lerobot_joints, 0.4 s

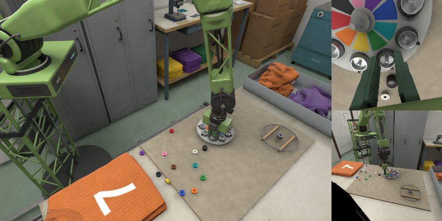R joints 15 62 104 0 14 -65, 823 -203 31, 0 0 -100, 76 -65 0, 23. Torso joints 849. Base. Camera 580 -760 741, 4 73 -68, 100 -6 -1
{"j1.pos": 14.9, "j2.pos": 62.4, "j3.pos": 103.5, "j4.pos": 0.2, "j5.pos": 14.2, "j6.pos": -64.6, "grip.pos": 22, "t1.pos": 848.9, "forward.pos": 0.0, "left.pos": 0.0, "turn_left.pos": 0.0}

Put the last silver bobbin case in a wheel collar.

{"j1.pos": 14.9, "j2.pos": 62.4, "j3.pos": 103.6, "j4.pos": 0.2, "j5.pos": 14.1, "j6.pos": -64.7, "grip.pos": 32, "t1.pos": 848.9, "forward.pos": 0.0, "left.pos": -0.1, "turn_left.pos": 0.0}
